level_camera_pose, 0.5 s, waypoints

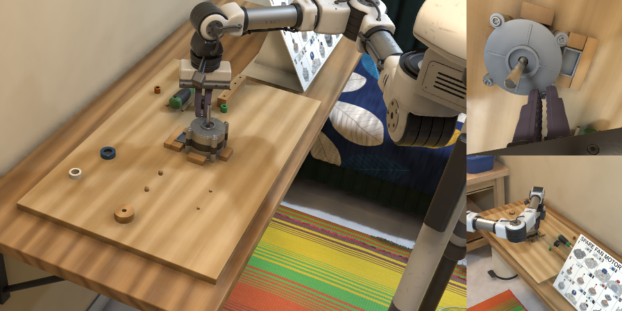R 3 800 1215, 0 100 0, -100 0 -9, 7. Base. Camera 898, 6 60 80, 100 -9 0
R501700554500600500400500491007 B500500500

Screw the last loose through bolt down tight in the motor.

R501700554500600500401500487020
